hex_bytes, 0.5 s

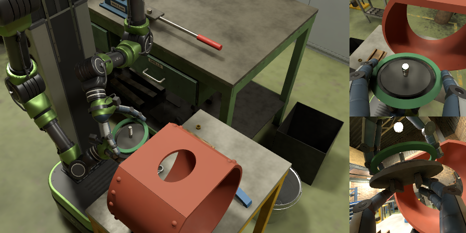R -142 994 803, 75 -57 -33, -30 15 -94, 44, tips 0 -30 144, 12 31 147, -12 30 146. L -138 929 795, 67 69 -28, -43 5 -90, 126, tips 0 79 143, 12 -69 147, -12 -81 143. Base. Camera 1169, 1 73 68, 100 -1 0

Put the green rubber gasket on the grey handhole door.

800800800800800800C578008008008008008008008008007C27F282F8218B88110718008008008008008008007FD7FE800800800
